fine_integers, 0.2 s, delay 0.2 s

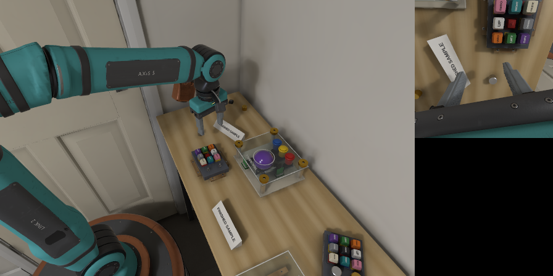R 544 44 70, 0 0 -100, -100 -3 0, 66. Camera 212 -483 632, 36 61 -70, 82 -57 -7
54411,4376,7047,22577,-21801,-9,6600

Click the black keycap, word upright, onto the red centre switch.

65751,12131,5882,26438,-16992,-19,6600
